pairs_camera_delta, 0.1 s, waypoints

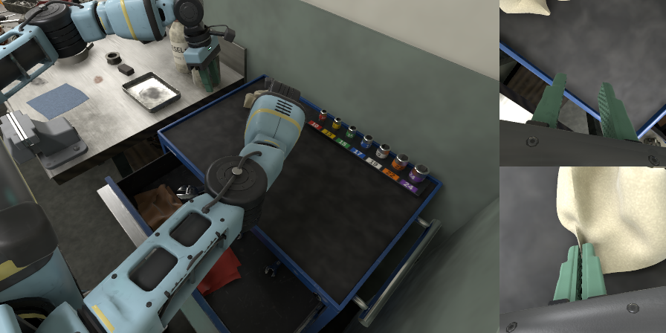R 40 -113 869, -17 22 96, 93 -30 23, 2. L -109 -243 836, 17 67 72, -35 73 -59, 36. Base. Camera 761, 1 -63 -78

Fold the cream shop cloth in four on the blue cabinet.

R: position x=-6 y=-5 z=-11 rotation rx=-1.2 ry=-1.7 rz=-1.6 grip=-2 | L: position x=+0 y=+0 z=+0 rotation rx=+0.0 ry=+0.0 rz=-0.4 | base forward=+0 left=+0 turn_left=+0.0
